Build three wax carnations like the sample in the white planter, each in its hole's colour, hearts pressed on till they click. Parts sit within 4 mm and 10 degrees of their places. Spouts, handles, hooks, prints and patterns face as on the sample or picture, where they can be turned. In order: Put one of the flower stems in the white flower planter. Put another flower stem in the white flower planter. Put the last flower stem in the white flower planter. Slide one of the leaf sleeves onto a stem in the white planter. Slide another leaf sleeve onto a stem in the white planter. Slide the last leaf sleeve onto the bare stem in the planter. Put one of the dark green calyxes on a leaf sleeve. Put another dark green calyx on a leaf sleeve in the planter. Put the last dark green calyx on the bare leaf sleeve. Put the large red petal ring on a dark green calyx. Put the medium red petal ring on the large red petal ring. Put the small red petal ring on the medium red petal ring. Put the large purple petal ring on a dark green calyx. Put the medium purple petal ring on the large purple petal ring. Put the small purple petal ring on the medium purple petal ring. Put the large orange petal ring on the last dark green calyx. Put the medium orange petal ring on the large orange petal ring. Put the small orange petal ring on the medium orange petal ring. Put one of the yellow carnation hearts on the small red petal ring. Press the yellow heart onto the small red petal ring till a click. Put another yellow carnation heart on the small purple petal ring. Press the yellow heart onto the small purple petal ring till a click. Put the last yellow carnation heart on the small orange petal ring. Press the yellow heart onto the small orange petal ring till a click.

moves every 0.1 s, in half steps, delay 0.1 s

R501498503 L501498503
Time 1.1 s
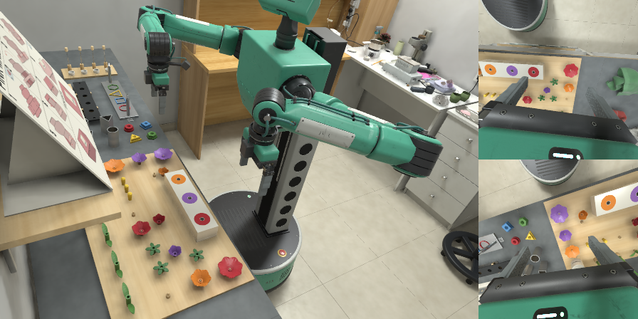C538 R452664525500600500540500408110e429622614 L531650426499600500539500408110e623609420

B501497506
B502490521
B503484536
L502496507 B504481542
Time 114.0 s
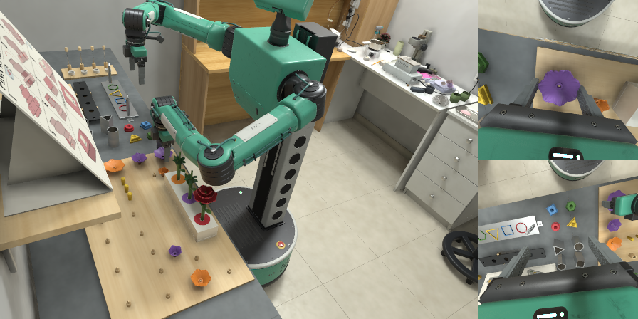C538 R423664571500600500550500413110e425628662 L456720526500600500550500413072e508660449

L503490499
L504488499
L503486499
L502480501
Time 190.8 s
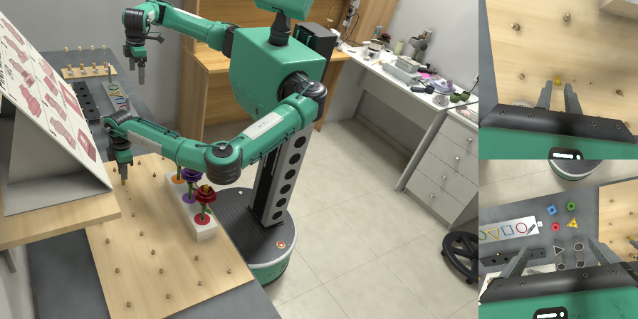C538 R423664571500600500550500413110e425628662 L429715483500600500550500413023e513652442

L502526501
L503514499
L503504499
hold
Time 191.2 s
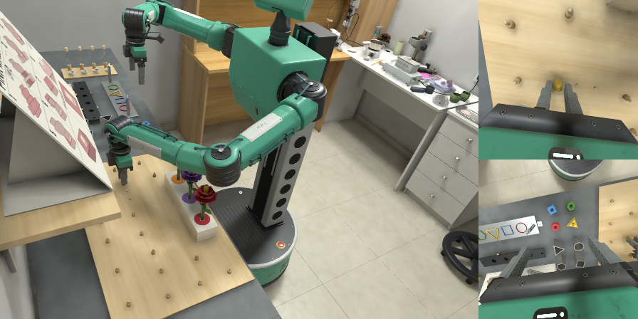C538 R423664571500600500550500413110e425628662 L429720483500600500550500413023e512655443

hold
L502498501500500500489
hold
hold
hold
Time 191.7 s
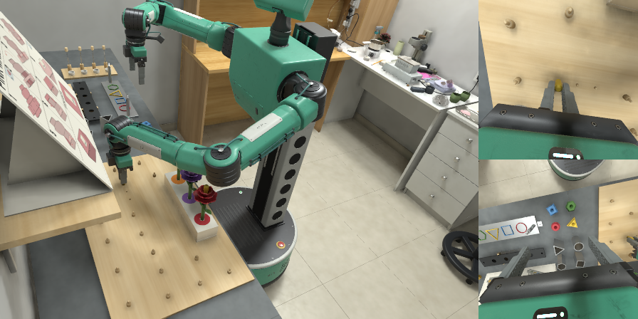C538 R423664571500600500550500413110e425628662 L429720483500600500550500413014e512655443

L503494499
L504482499
L506462500
L513432500
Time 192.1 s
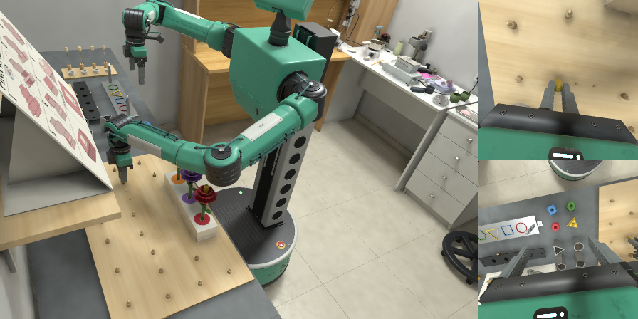C538 R423664571500600500550500413110e425628662 L429717483500600500550500413014e513654443

L526406499
L547396498e527450467
L568398499e534450463
L587406501e546458459
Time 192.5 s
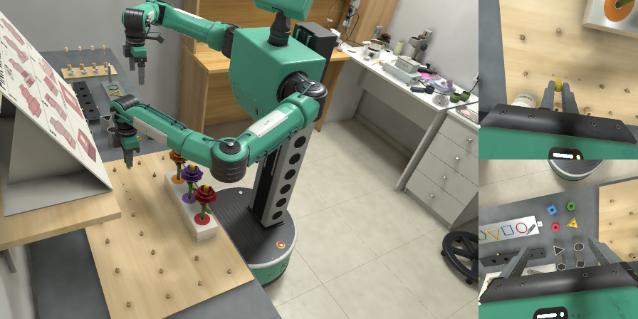C538 R423664571500600500550500413110e425628662 L436697483500600500550500413014e516646438

L597416501
L602422500
L602424500
L602438500
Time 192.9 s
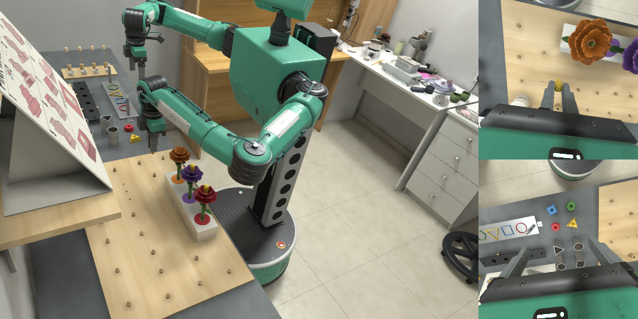C538 R423664571500600500550500413110e425627662 L454681484499600499550500413014e529637428

L596456500
L566488500
L534514501e520502490
L512516502
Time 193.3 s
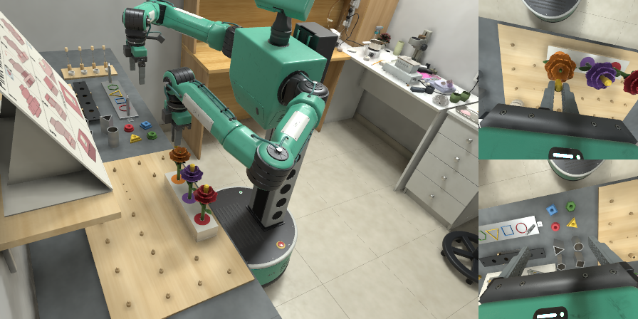C538 R424664571500600500550500413110e425627662 L474672484499600500550500413014e541634422

L504504501
hold
hold
hold
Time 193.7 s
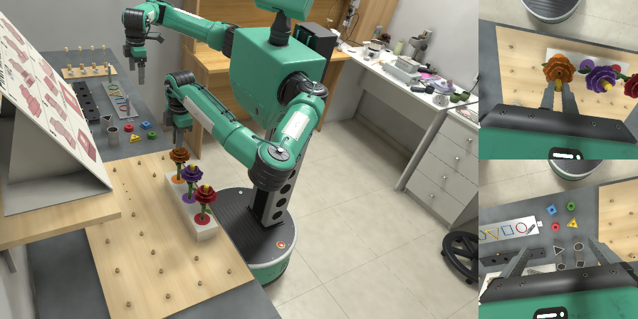C538 R423664571500600500550500413110e425628662 L475674484500600500550500413014e542634422

L509502503
L514504507
L513506505
L509508503
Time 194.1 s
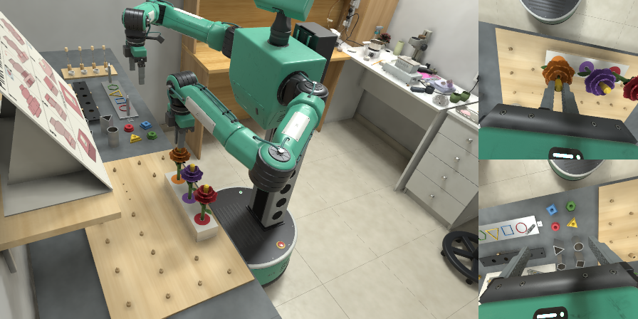C538 R423664571500600500550500413110e425628662 L476675485500600500550500413014e542634421

L506510502
L502512501
L502512501
L502508501
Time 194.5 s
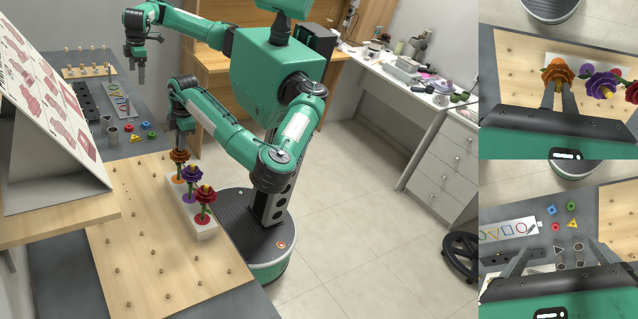C538 R423664571500600500550500413110e425628662 L477677485500600500550500413014e543636421

L503504499
hold
hold
hold
L502498501500500500509
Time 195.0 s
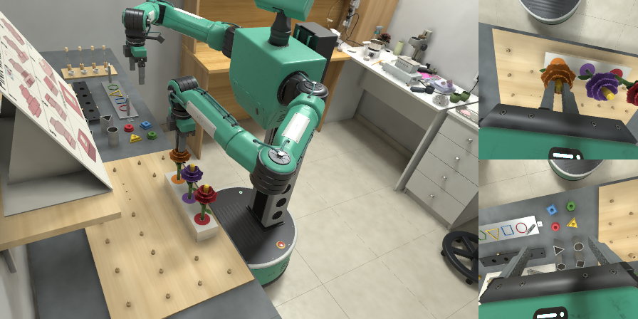C538 R424664571500600500550500413110e425628662 L477678485500600500550500413014e543637421

hold
hold
hold
L504494501
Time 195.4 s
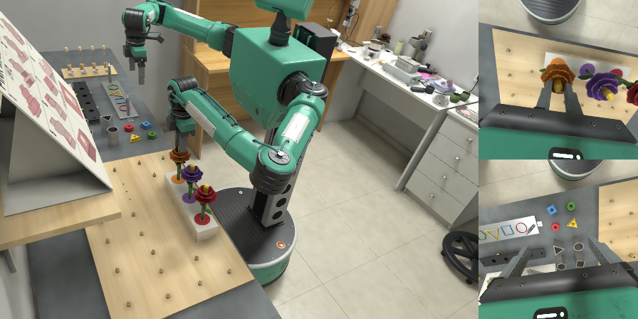C538 R423664571500600500550500413110e425628662 L477678485500600500550500413023e543636421

L504484501
L503476499
L503478499
L502486501
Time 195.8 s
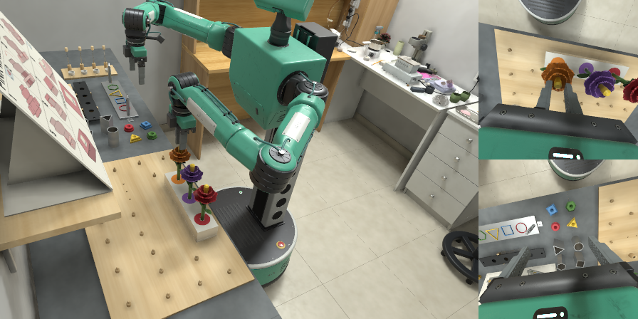C538 R423664571500600500550500413110e425628662 L477675485500600500550500413023e543635421

L502492501
hold
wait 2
L502500501500500500477
hold
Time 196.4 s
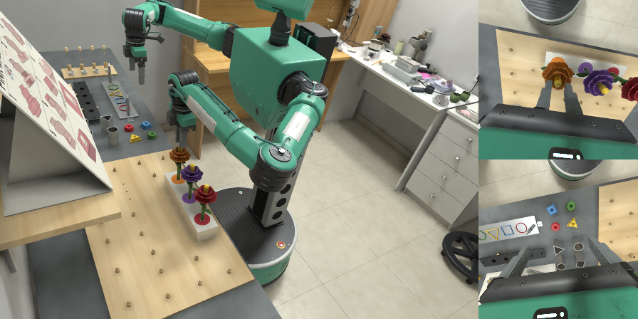C538 R423664571500600500550500413110e425628662 L477673485500600500550500413023e543634421

hold
hold
L502502501
L502506501
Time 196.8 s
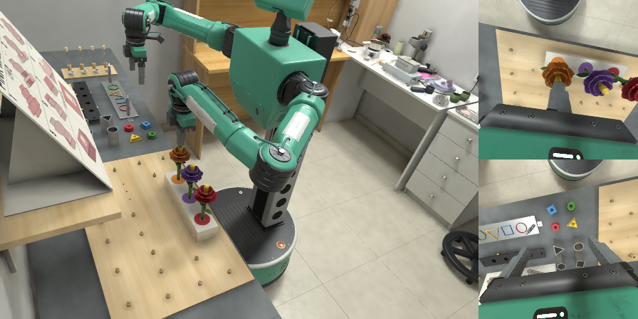C538 R423664571500600500550500413110e425628662 L477674485500600500550500413000e542634421

L502510501
L504512501
L504514501
L503520499
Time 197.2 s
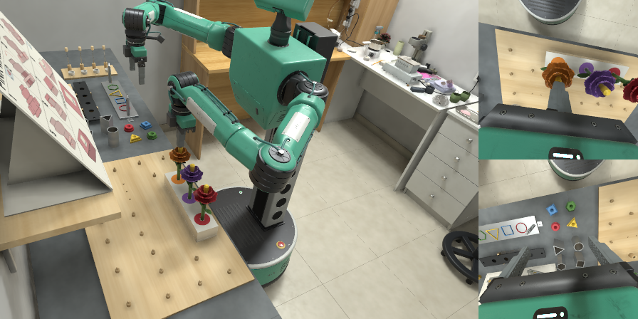C538 R424664571500600500550500413110e425628662 L477675485500600500550500413000e543635421

L503526499
L503530499
L503532497
L503532497
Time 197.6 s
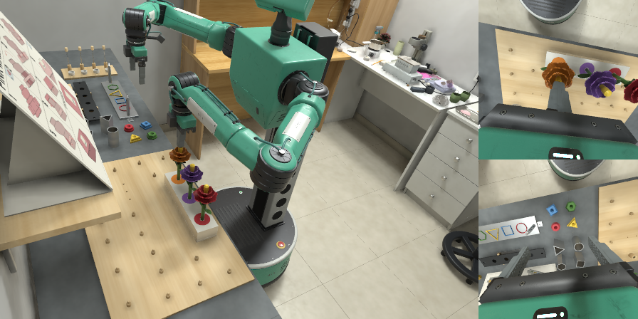C538 R424664571500600500550500413110e425628662 L477675486499600500550500413000e543636421

L503524497
L503512497
L503490499
L504464499500500500500
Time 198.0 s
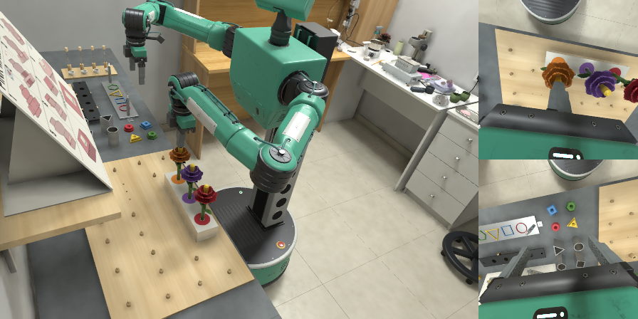C538 R423664571500600500550500413110e425628662 L477675485500600500550500413000e543636421

L506454502
L506472502
hold
hold
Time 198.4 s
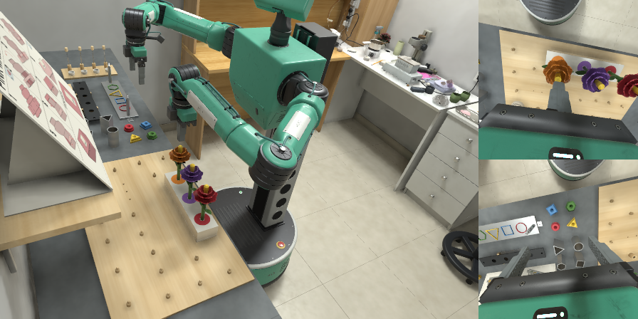C538 R423664571500600500550500413110e425628662 L477669485500600500550500413000e542633421

L500500500
L505496498500500500540
L513490492500500500540
L528478482500500500540
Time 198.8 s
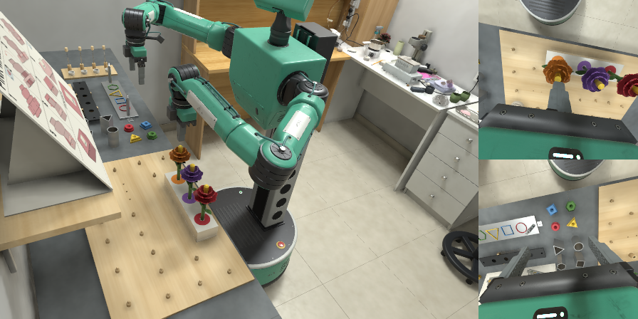C538 R423664571500600500550500413110e425628662 L477669485500600500550500413003e542632421

L542466470500500500540
L551460465500500500526e562468480
L552458461e570452482
L546462467e557466488
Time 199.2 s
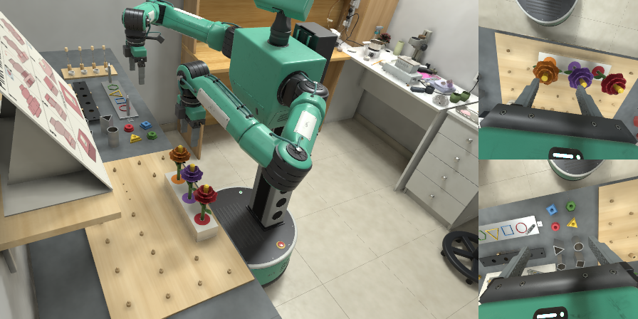C538 R423664571500600500550500413110e425628662 L484663480500600500550500413069e552628418

L531474479
L517488489
hold
L502498501
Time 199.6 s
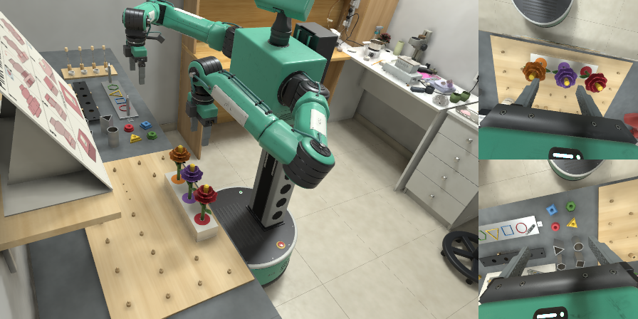C538 R424664571500600500550500413110e425628662 L492657474500600500550500413069e562624416

hold
hold
hold
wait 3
L492508512500500500460
